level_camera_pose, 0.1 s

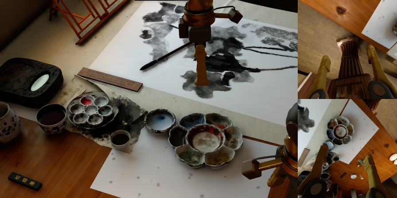R 72 743 884, 3 99 -12, -4 -12 -99, 100. L 203 747 500, 0 100 0, -33 0 94, 100. Camera 1038, -4 69 72, 100 6 0
R518686471503599488496488401100 L551687375500600500467500594100

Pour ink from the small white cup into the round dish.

R512688472502597477464479409100
